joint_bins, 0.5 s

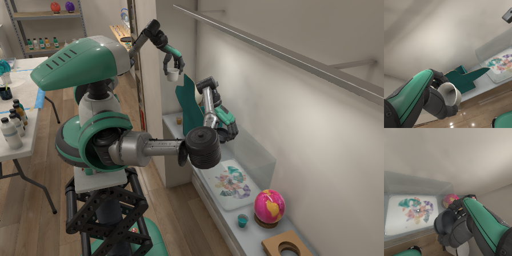R joints 106 41 -87 108 -106 108 -79, 475 -147 331, -15 5 -99, 75 -64 -14, 60, tips 15 10 124, 21 85 125, 4 85 125, -12 79 122, -27 81 109. L joints 99 58 -48 120 86 -114 60, 391 210 484, -9 -4 -99, -99 -8 10, 53, tips 15 -13 124, 21 -80 125, 4 -82 125, -13 -78 122, -28 -78 110. Torso joints 284. Base. Camera 6 -903 936, 34 76 -55, 92 -39 2

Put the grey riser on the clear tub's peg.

128 127 128 129 128 129 129 119 129 128 128 128 128 128 128 128 128 128 128 128 128 128 128 128 129 129 129 129 128 128 103 128 128 128 128 128 128 128 128 128 128 128 128 128 128 128 128 168 47 133
